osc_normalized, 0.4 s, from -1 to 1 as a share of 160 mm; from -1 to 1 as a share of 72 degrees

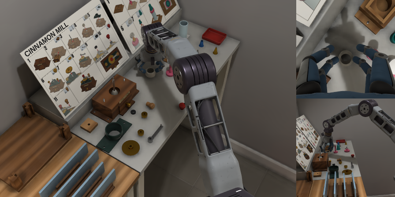R 897 -468 45, 18 -21 -96, -77 -64 0, 55, tips 18 -36 147, 18 35 147, -18 27 147, -18 -27 147. Camera 252 534 1194, 36 -55 -75, -83 -55 1

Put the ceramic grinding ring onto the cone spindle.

[0.069, 0.357, 0.415, 0.006, 0.004, 0.114, 0.12, 0.000, 0.000, 0.000, 0.000, 0.000, 0.000, 0.000, 0.000, 0.000, 0.000, 0.000, 0.000]
